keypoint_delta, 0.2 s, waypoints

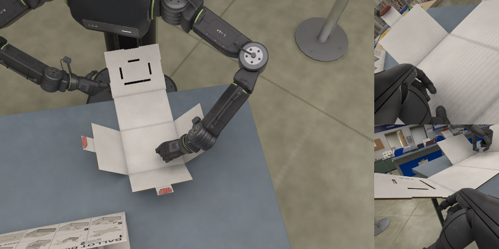R -225 1481 915, 51 54 67, 79 0 -61, 52, tips 13 -4 104, 13 83 105, 5 37 62, -8 34 55, -18 33 50. L 26 1472 612, -1 100 6, 100 0 10, 13, tips 14 -21 90, 14 -58 91, 5 -36 62, -8 -34 55, -18 -33 50. Base. Camera 1489, 5 90 44, 100 -6 0

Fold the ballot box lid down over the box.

R500500499496501503503501497t500500500i500501500m500500499r500500500l500500500 L503520485504500500495500499t500500500i500501500m500500500r500500500l500500500
